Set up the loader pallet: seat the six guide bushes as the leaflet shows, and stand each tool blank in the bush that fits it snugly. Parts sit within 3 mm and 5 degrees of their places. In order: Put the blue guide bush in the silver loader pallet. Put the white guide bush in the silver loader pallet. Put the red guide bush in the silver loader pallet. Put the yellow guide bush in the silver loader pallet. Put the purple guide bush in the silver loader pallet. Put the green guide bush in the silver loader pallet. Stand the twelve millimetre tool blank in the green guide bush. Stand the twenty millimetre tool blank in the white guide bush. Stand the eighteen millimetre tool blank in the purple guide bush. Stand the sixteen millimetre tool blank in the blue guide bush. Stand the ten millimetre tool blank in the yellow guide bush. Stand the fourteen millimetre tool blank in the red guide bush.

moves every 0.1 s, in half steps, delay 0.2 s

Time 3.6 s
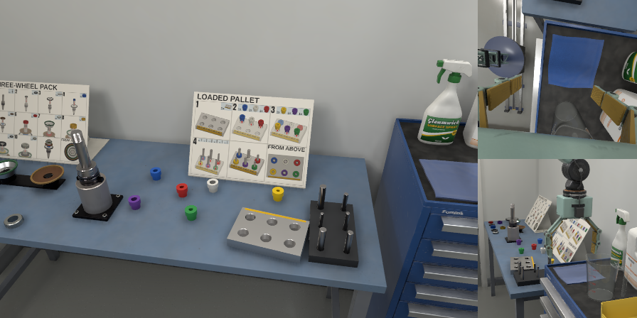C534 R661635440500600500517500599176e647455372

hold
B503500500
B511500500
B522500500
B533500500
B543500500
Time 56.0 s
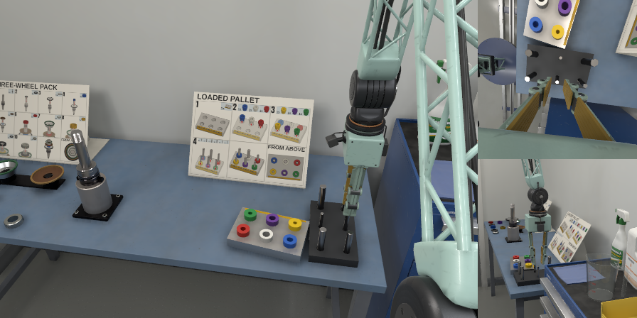C534 R570672444500600500517500599034e566474409

R500546500
R502550500
R500534500500500500466
R500518500
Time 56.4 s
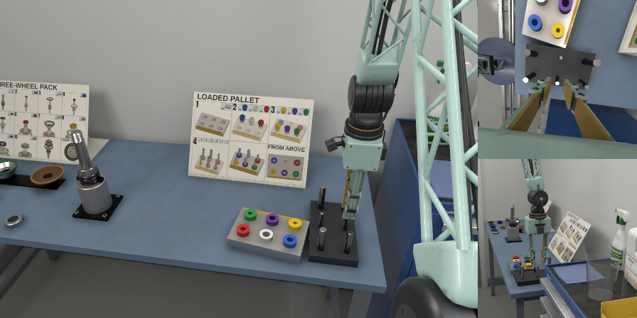C534 R570679444501600500517500599034e566480414

R500510502
hold
hold
hold
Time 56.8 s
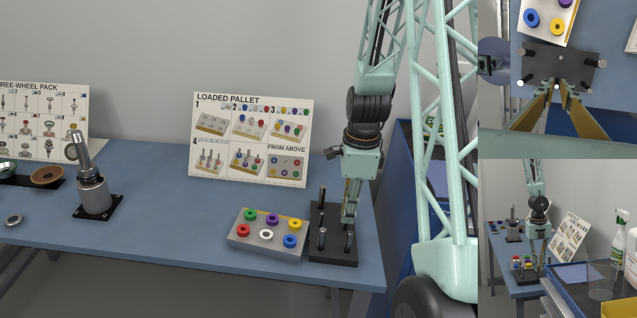C534 R570681444501600500517500599011e566482416

hold
hold
R500474500
R498444500
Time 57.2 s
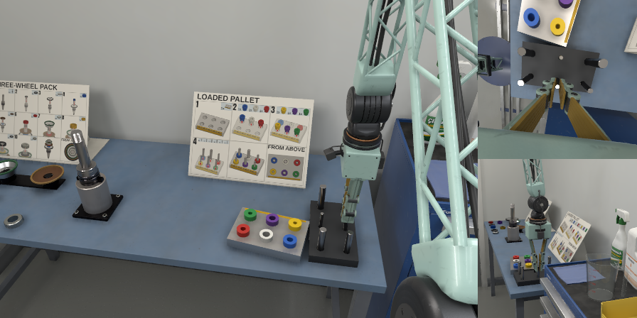C534 R570681444501600500517500599010e566482416

R492414501
R481406505
R452414509
R422432514
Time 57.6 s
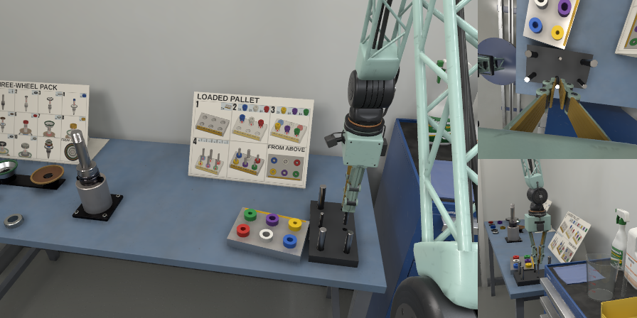C534 R567664445501600501517499599010e564470405

R401460520
R392478523
R390496525
R389506520
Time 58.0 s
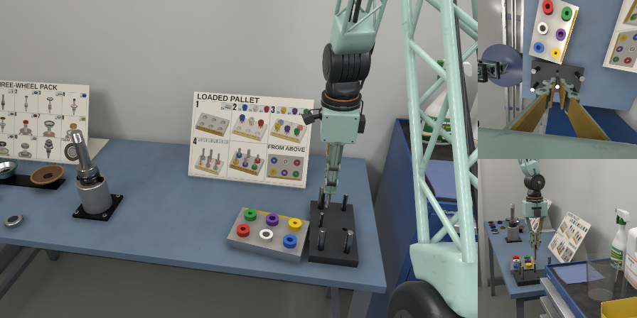C534 R550656448502600500517500599010e549464399

R389514520
R389520520
R390528523
R394532521
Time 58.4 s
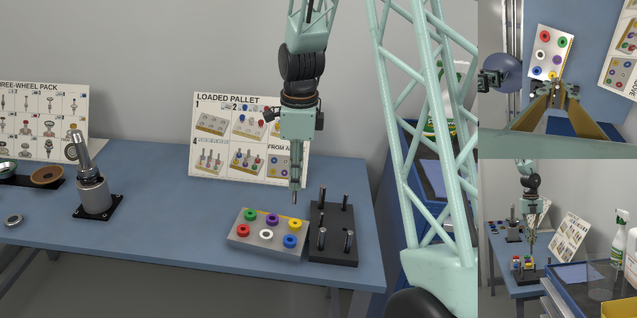C534 R527658452503600500517500599010e534468401

R403536519
R418536515
R441536512
R464532508
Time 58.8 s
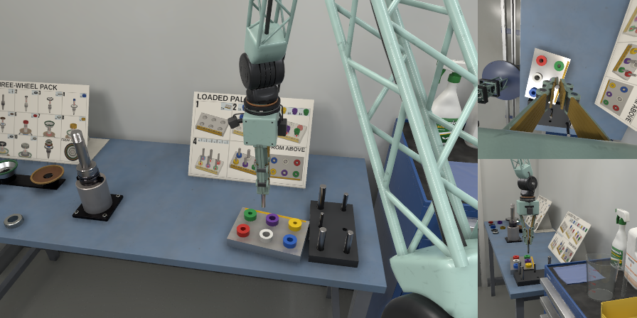C534 R507665456503600499517500599010e520475406

R483518503
R496506501
hold
hold
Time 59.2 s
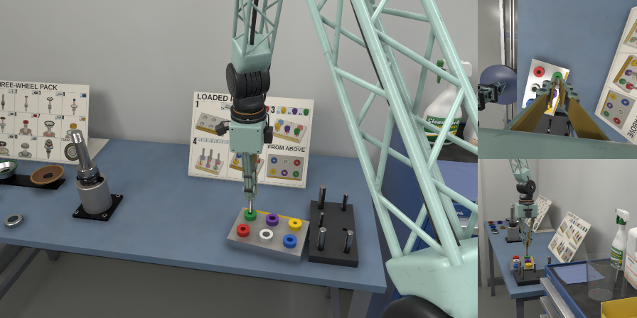C534 R502669457501600500517500599010e516478408

hold
R500504500
R498508500
R498510500
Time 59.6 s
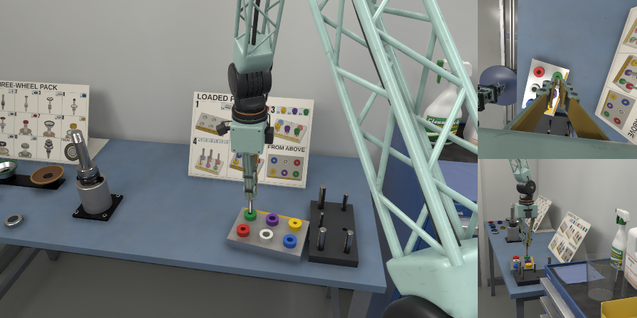C534 R502670457501600500517500599010e517479408

R500510500
R502512500
R500512500
R500512500
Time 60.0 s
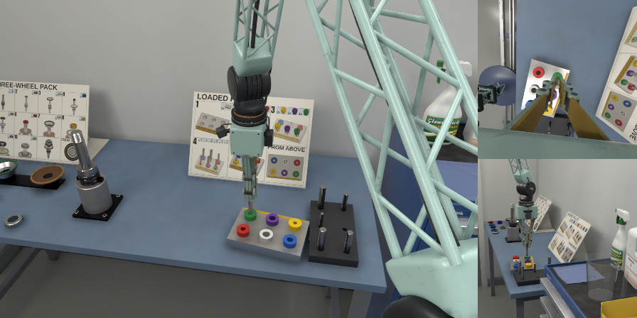C534 R502672457501600500517500599010e516480410

R500510500
R500510500
R500510500
R500512500
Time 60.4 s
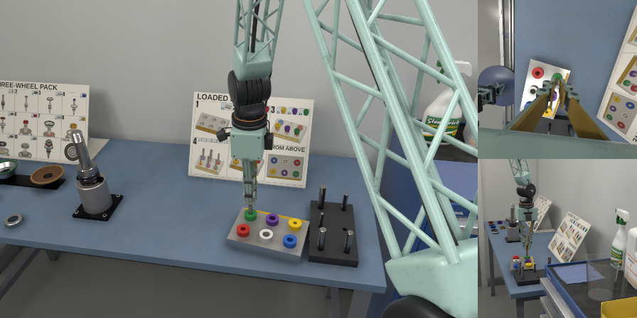C534 R502674457501600500517500599010e516482411

R500512500
R500512500
R500512500
R500512500
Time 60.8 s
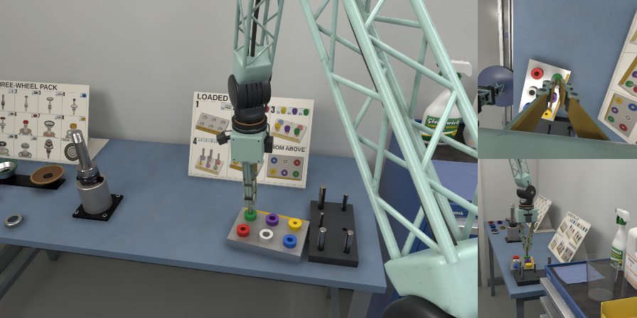C534 R502677457501600500517500599010e515484413

R500510500
R500510500
R500510500
hold
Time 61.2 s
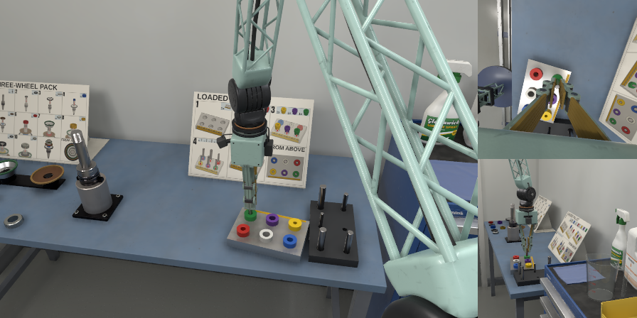C534 R502680457501600500517500599010e515486414

hold
R500502500500500500523
R500500500
R500498500
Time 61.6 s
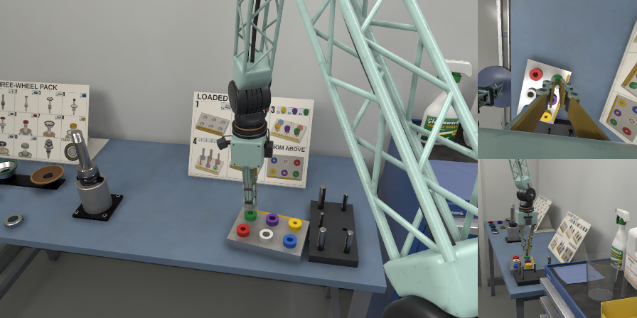C534 R502680457501600500517500599011e515486414

R500492500
R500472500
R500448500
R502428500
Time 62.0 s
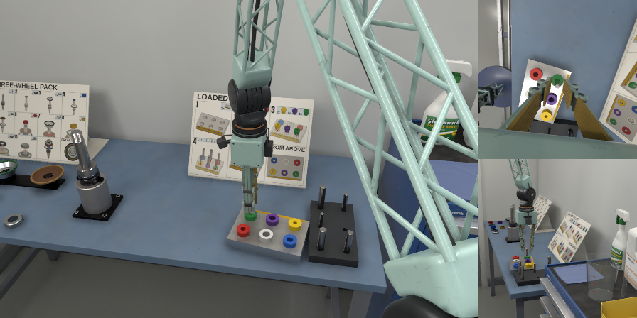C534 R502676457501600500517500599034e515484413

R508426501
R537442509
R568462515
R594482519
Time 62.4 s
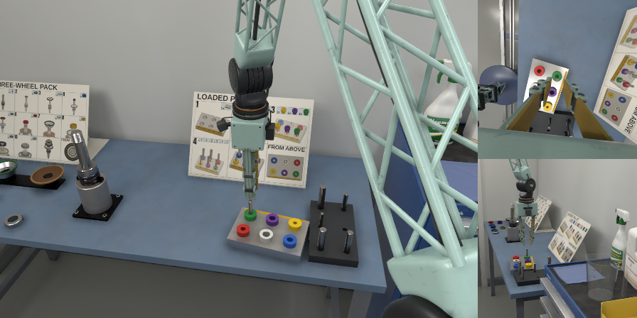C534 R507663458501600501517499599034e520474405

R604488521
R608496522
R610502522
R608506520
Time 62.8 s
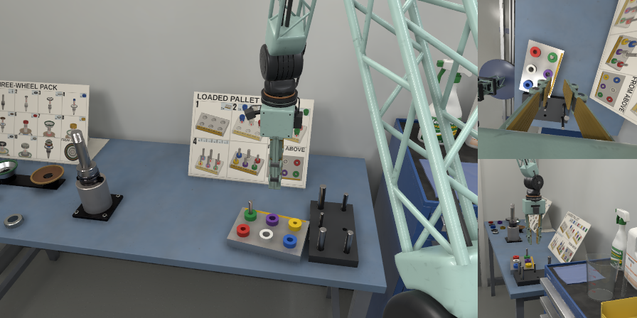C534 R526660462500600500517500599034e535472406

R606510519
R598516518
R585520515
R561524511
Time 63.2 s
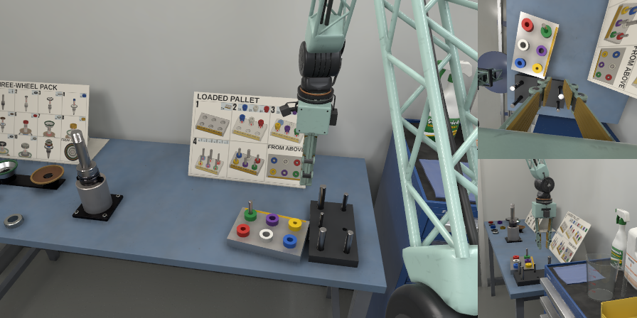C534 R550663467499600499517501599034e550474410

R537524507
R515516505
hold
R498500500
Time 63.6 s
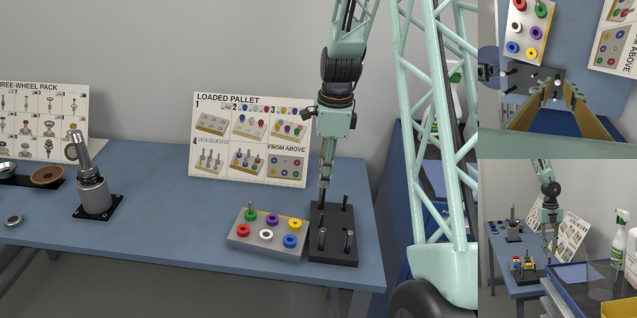C534 R557667468499600499517501599034e556478413

hold
hold
hold
R500522500
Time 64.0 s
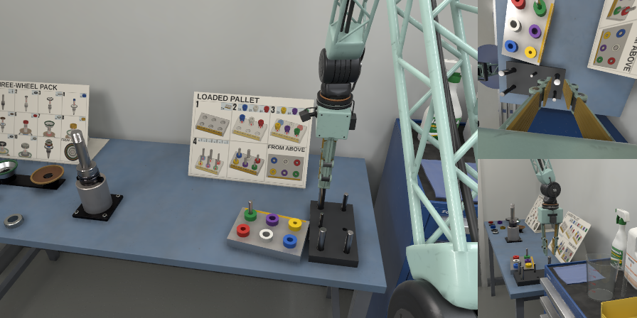C534 R557667468501600500517500599034e555478413

R500544500
R500550500
R500536500500500500477
R500518500
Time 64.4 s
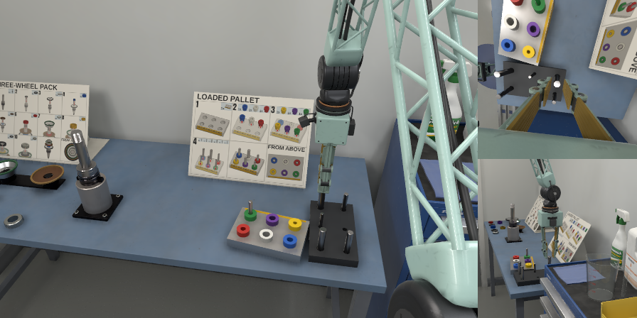C534 R557674468501600499517501599034e555483417

hold
R500502498
hold
hold
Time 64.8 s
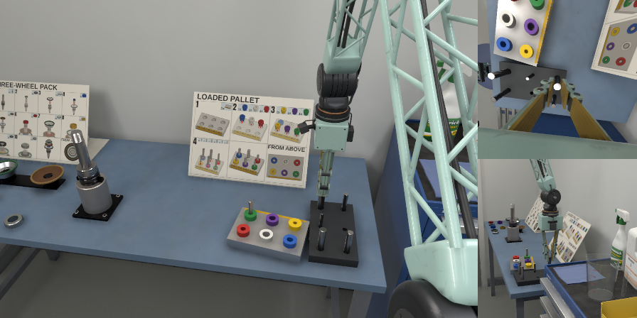C534 R557676468501600500517500599019e555485419

hold
hold
R500476500
R500450500
R498426500
